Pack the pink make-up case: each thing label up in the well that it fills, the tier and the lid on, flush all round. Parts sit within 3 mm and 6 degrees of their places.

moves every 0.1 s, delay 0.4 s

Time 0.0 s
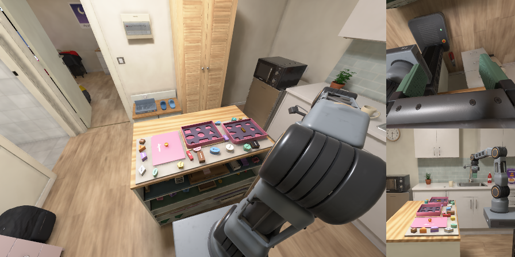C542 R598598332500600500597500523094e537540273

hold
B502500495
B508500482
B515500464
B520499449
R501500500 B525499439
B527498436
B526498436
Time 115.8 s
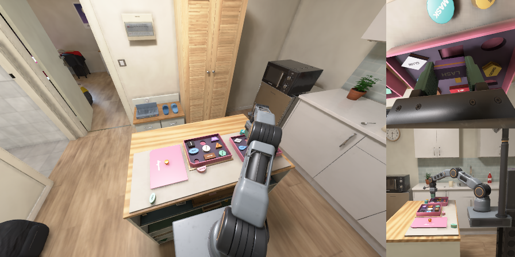C542 R595655406500600500597500523049e560584331

R499508500
R499515500
R500518500
R500517500
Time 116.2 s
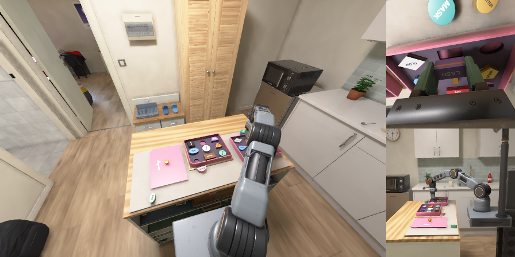C542 R595656406500600500597500523049e560585331

R500514500
R500510500
R500505500
hold
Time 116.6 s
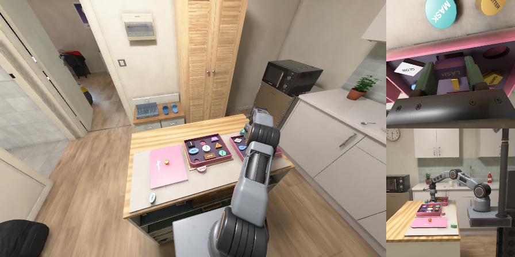C542 R595663406500600499597500523049e561587333

R500500500
hold
R500500500500500500510
R500500500500500500509
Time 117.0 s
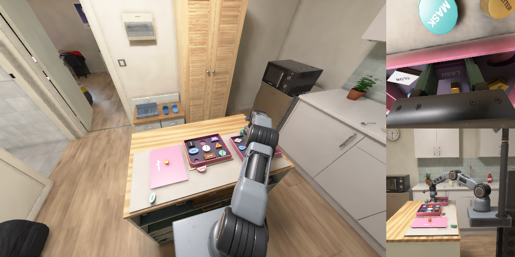C542 R595666406500600500597500523049e561589333

hold
hold
hold
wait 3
R500488500
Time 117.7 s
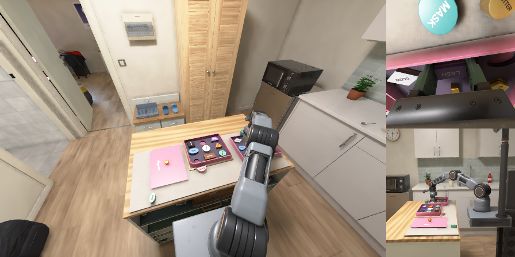C542 R595666406500600500597500523058e561589333

R498477499
R488477491500499500500
R476483483500499500508
R465488477500499500500
R460493473500499500500
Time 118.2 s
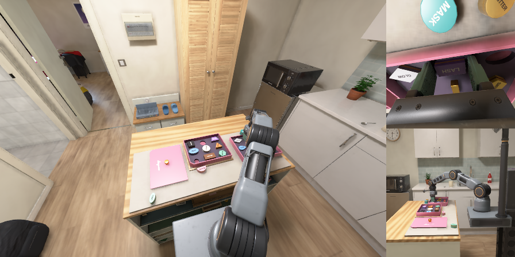C542 R595661406500600500597500523058e560586332

R458497471500498500500
R457499470
R456500470499499501500
R456500470499498501500
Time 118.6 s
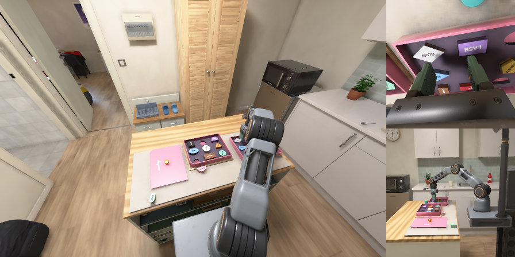C542 R581655397500600500597500524066e553570324

R457500470500498500500
R457500471500498500500
R457500471
R457500471499498501500
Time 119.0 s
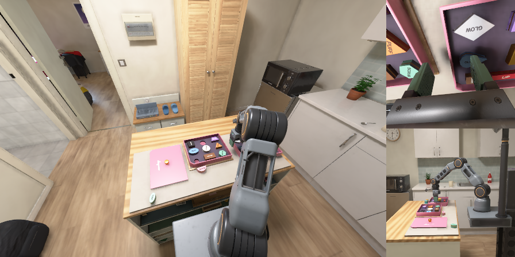C542 R562655384500600500596500527066e543558315

R457500471
R457500471500499500500
R457500471500498500500
R458500472
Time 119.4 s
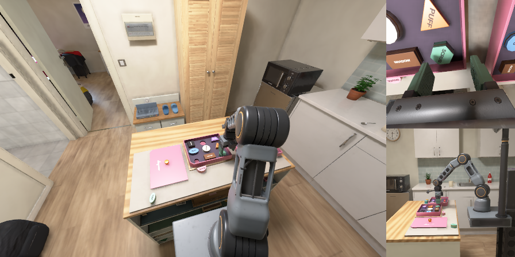C542 R543655371500600500596500529066e535550306

R460501474499498501500
R465501476
R472501481500499500500
R480502487500499500500
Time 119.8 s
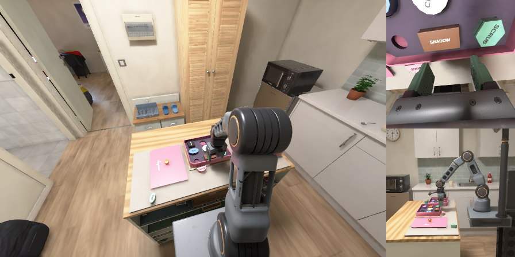C542 R524655358501600500595499531066e528546297

R489501494
hold
hold
hold
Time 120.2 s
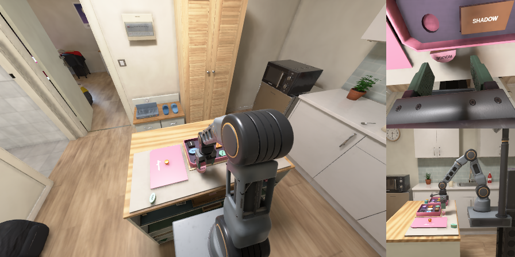C541 R511655349501600500594499533066e525544292

R499517501
R498532500500501500500
R499530501
R500518500
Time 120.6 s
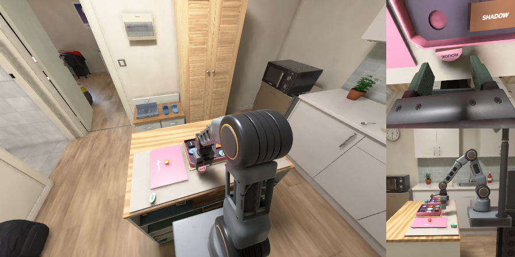C542 R510656349500600500594500533066e524544292

R500508500
R500503500
hold
R500500500500500500483
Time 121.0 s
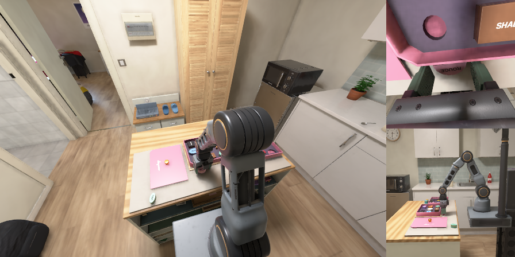C542 R510667349500600500595500533066e522548301

hold
hold
hold
hold
hold
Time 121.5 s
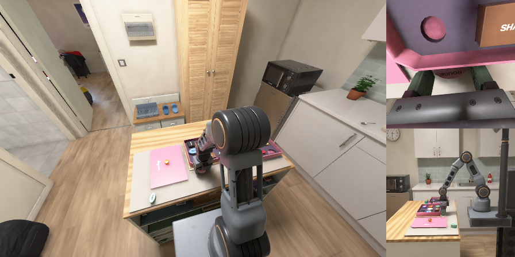C542 R510668349500600500595500533063e522548302

hold
R500499500500500500493
R500499500500500500504
hold
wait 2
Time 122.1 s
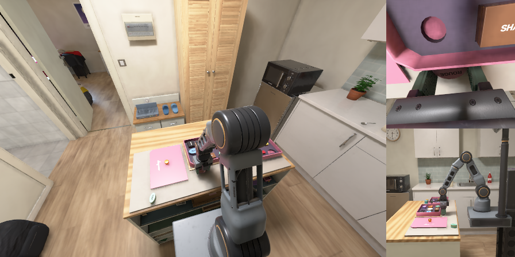C542 R510668349500600500595500533055e522548301

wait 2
R501499497
R502498495
R502500494
R501502495500500500510
R500501497500500500507
hold
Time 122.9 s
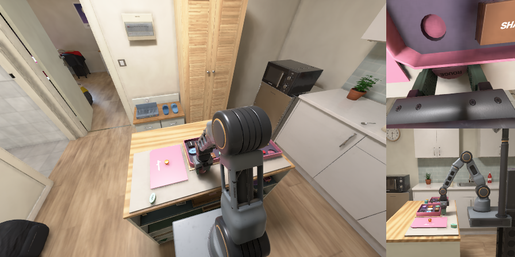C542 R510667348500600500595500533055e522548300

hold
hold
hold
hold
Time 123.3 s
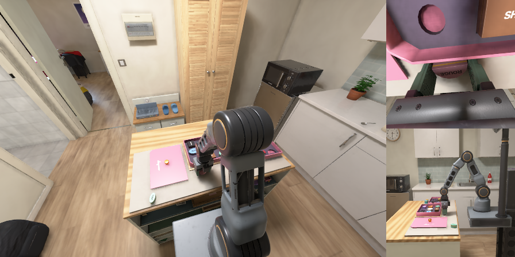C541 R510668347500600500595500533062e522547300

hold
R500494500
R500487500
R500482500
R500481500500501500475
R500487500500506500500
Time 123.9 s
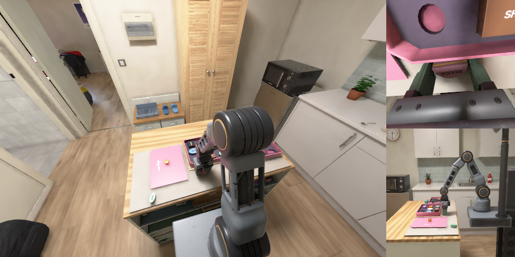C542 R510667347500600500595500533062e522547299

R500495500500512500500
R500498501500518500500
R500497501500524500500
R500497500500528500500
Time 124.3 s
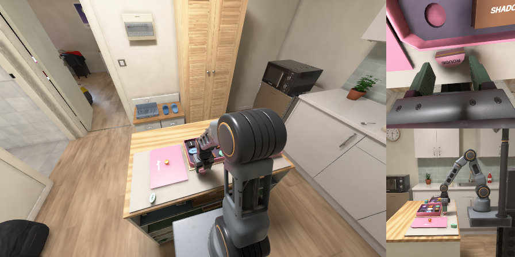C541 R510659347500600500596500527053e524544293

R500497500500530500500
R500497500500530500500
R500497500500530500500
R500498500500530500500
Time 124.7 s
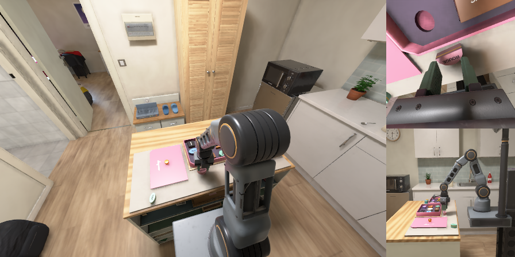C542 R510658347500600500600500495037e524544292

R500498500500531500500
R500497500500531500500
R501497500500530500500
R501498500500529500500
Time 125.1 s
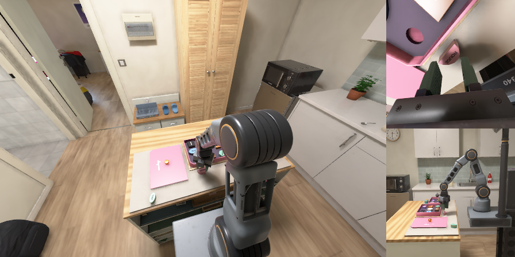C542 R510657347500600500587500451037e524544291

R500498499500527500500
R500498499500523500500
R500499499500516500500
R500500500500509500500
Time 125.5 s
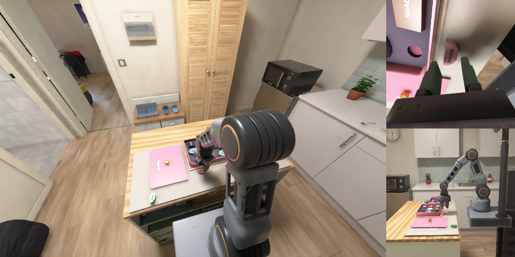C542 R510656347500600500551500414037e525544291

hold
hold
R500517500
R500532500
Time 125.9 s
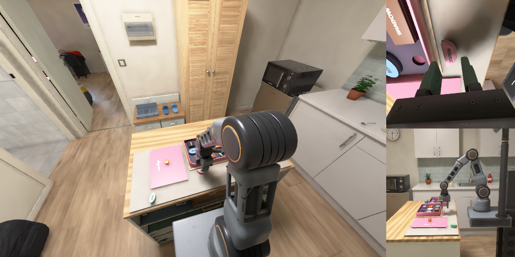C542 R510656346500600500532500405037e525543290

R500530501
R500518500
R500508499
hold
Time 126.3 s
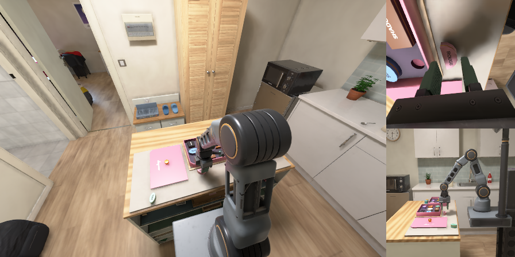C542 R510663346500600499532500405037e523546296

hold
R500500500500500500480
hold
hold
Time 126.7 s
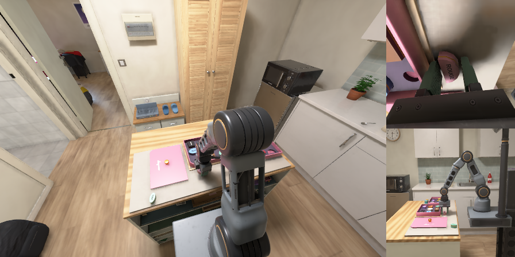C542 R510668347500600500533500405037e522547300

hold
hold
hold
hold
hold
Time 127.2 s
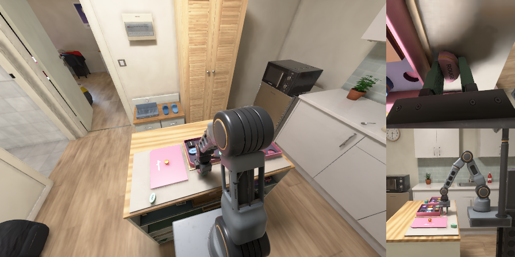C542 R510668347500600500533500405027e522547300

R500494500
R501487500500499500500
R507479501500494500500
R514474504500487500500
R525474508500479500500
R535479511500473500500
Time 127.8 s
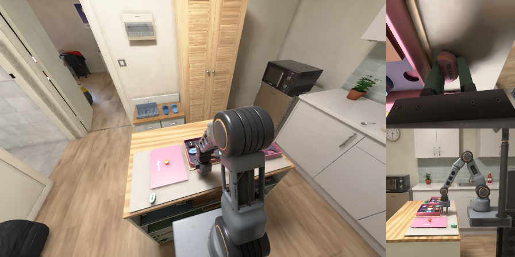C542 R510665347500600500533500406026e523546298

R541487513500469500500
R544493513500467499500
R544498514500467499500
R545500514500466499500
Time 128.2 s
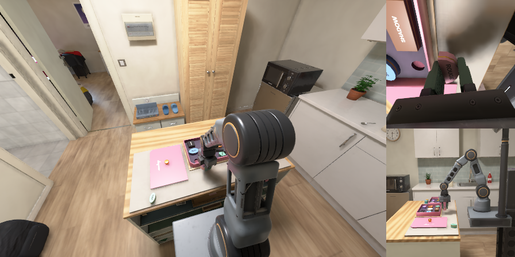C541 R519655349499600500555500416026e528543291

R545501514500465500500
R545500514500466500500
R545500514500466499500
R545501514500466499500
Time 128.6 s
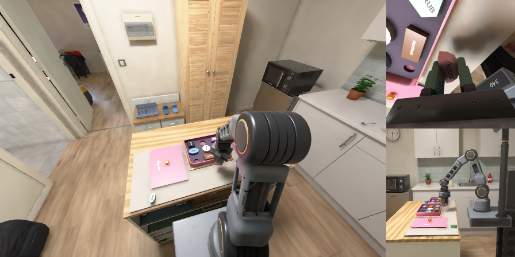C542 R540652355500600500591500458026e533544293

R545501514500466500500
R545500514500466500500
R545500514500466500500
R545501514501466499500
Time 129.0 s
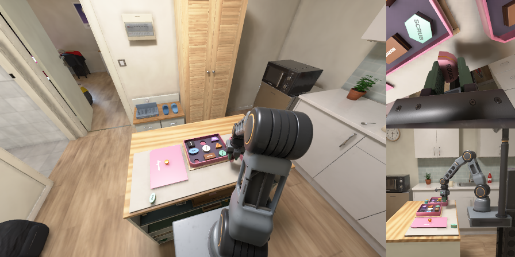C542 R558652361500600500600500503026e541547299

R545501514501466499500
R545501514500466500500
R546501515500466500500
R545500515500466500500
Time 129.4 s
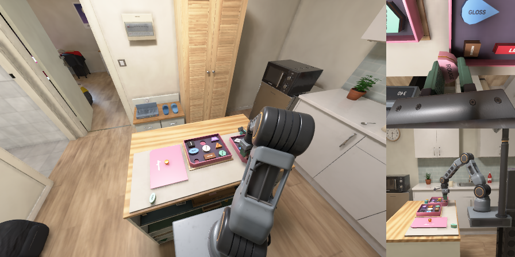C542 R577652366499600499586501552026e549552305

R545500514501466500500
R544502514501466499500
R542503513500467499500
R536504511500470500500
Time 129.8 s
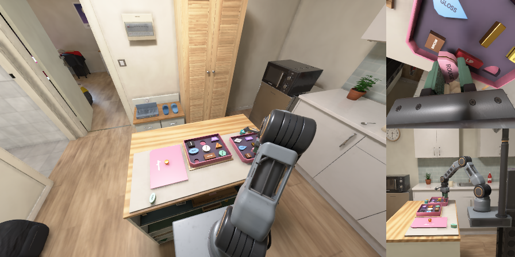C542 R597653372500600500549501587026e559560311

R528505509501475500500
R519506506501481500500
R509504503500490499500
R503502501
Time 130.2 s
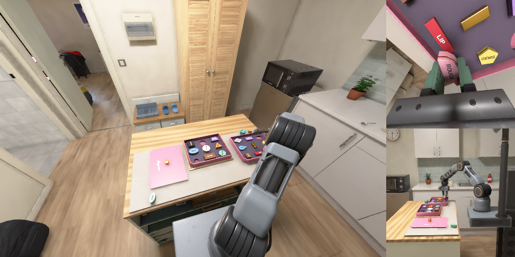C542 R616653378500600499500501600026e569571316

hold
hold
R500508500
R500516500500499500500
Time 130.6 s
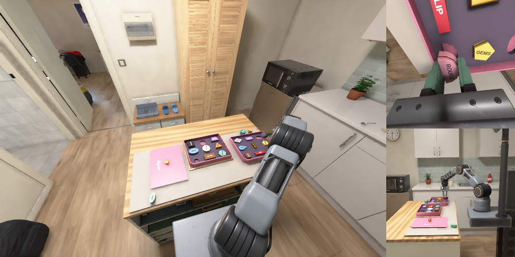C542 R623655380500600500477500597026e572576318

R500519500
R500516500
R500513500
R500511500
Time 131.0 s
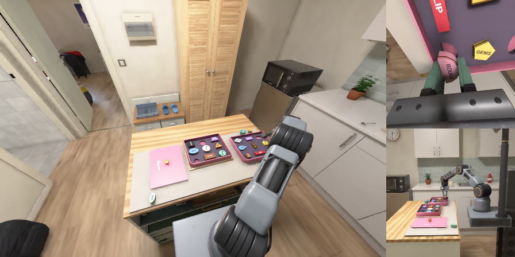C541 R623658380501600500477500597026e573577319

R500506500
hold
hold
R500500500500500501510
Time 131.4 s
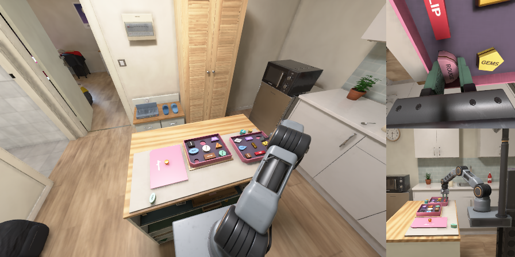C542 R623665380500600500477500597026e574580320

R500500500500500500507
hold
R500500500500500500500
hold
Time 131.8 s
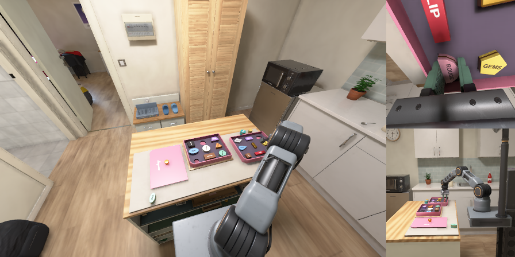C542 R623665380500600500477500597026e574580320

R500500500
hold
hold
R500484500
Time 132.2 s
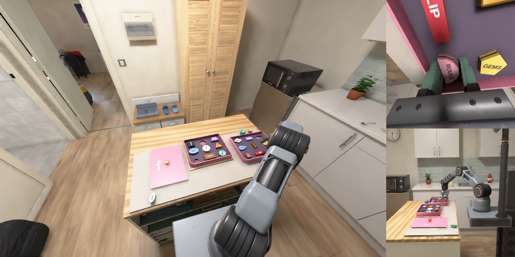C542 R623665380500600500477500597033e574580320

R500468500
R500461500
R500463500
R500463500
R500465500
R500478500
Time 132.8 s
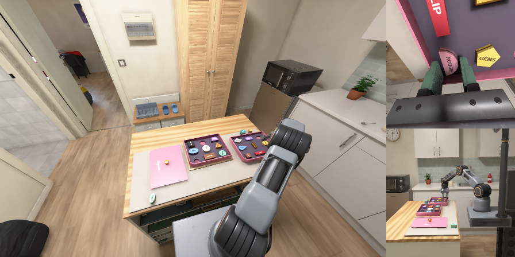C541 R623656380500600500477500597033e572576318

hold
R500500500
hold
B499500501
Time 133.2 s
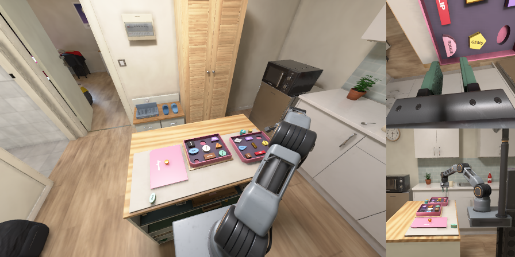C541 R623641380500600500477500597033e571572316

B492500508
B480500519
B465499532
B453498542
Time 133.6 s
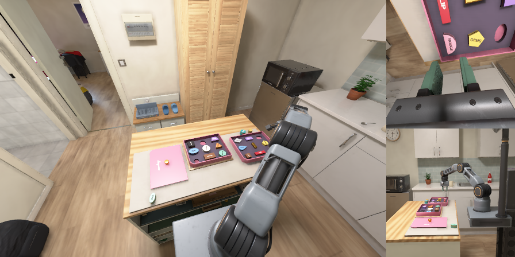C542 R623641380500600500477500597033e571572316

R500499499 B446498549
B443497551
B442497552
R499500500 B446498548
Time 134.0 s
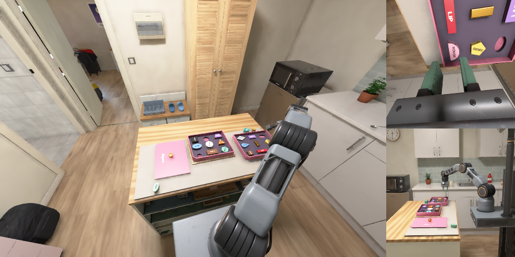C542 R623641380500600500477500597033e571572316

B455499539
B466499530
B479500519
R501500500 B492500505
